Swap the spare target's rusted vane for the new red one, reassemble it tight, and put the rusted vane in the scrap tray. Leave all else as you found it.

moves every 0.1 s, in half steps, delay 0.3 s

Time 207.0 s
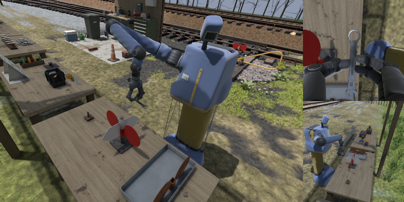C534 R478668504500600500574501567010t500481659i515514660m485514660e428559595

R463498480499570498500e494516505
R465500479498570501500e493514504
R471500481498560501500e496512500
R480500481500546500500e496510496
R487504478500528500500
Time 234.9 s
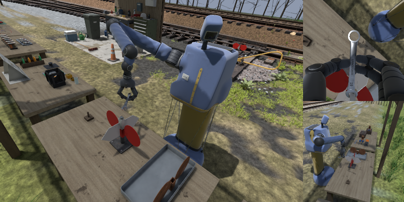C534 R464668500501600500599499489010t500481660i515514660m485514660e428558601

hold
R504496500
R504494498498502501500
hold
R502498499498500501500
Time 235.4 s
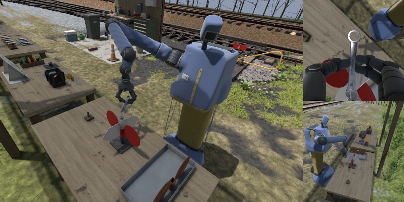C534 R463670493501600500599499489010t500481660i515514660m485514660e428556591

R503498501
hold
Rt500516489i500489495m500488493
hold
hold
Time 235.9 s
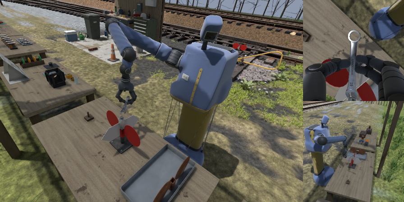C534 R463670493501600500599499489010t500481660i515514660m485514660e428556592

R502498486
R499500471500502500500
R500500469
R502500477500502500500
R501498484
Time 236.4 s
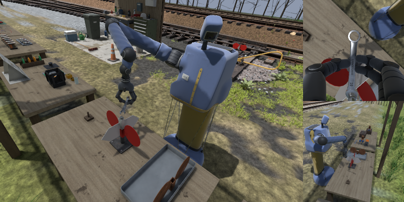C534 R463670491501600500599499489010t500481660i515514660m485514660e428556591

R501496488
R507494492498504501500
R515496495498508501500
R522496496500512500500
R524496495500514500500
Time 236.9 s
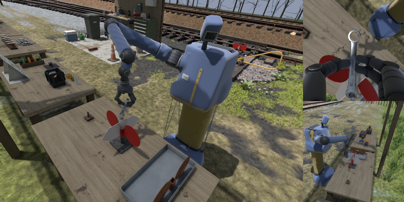C534 R462671486501600500599499487010t500481660i515514660m485514660e428556585

R523496493500516500500e501496488
R523496493500518500500
R522496491498518501500
R522496489498516501500
hold
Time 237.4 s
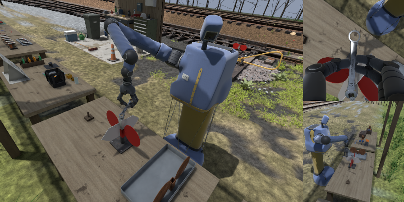C534 R467671485501600500597499474010t500481660i515514661m485514660e428555581

R505496497
hold
hold
R505498497500500500500
R505500493500502500500
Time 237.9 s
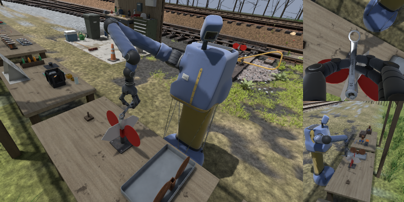C534 R470670483500600500594500465010t500481660i515514661m485514660e429555579

R505500488
R505498487
R503496487500500500500
R503496487
hold
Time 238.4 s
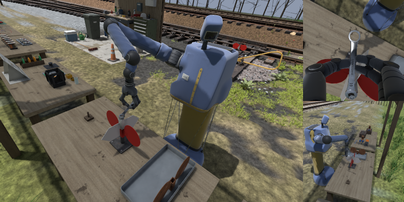C534 R470671481500600500593499464010t500481660i515514661m485514660e429555577

hold
hold
R518496491498514501500
R531496482500528500500e504498476
R541494475500538500500e506494463
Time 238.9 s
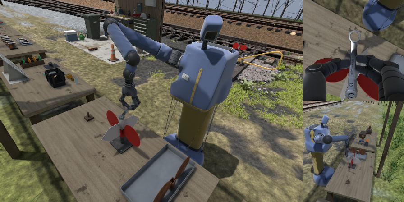C534 R470671480501600500593499464010t500481660i515514661m485514660e429555575

R543494470500542500500e506496462
R540494469500540500500e504500462
R534496470499534498500e504504467
R521496479497520499500
R510496488
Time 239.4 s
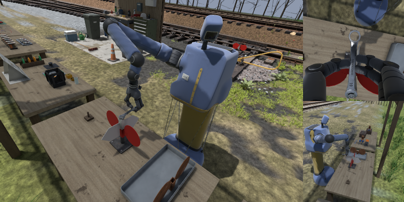C534 R478671475500600500578500438010t500481660i515514661m485514660e430553567

hold
R504494496
hold
R508494489500504500500
R514496484500512500500
R518496478500518500500
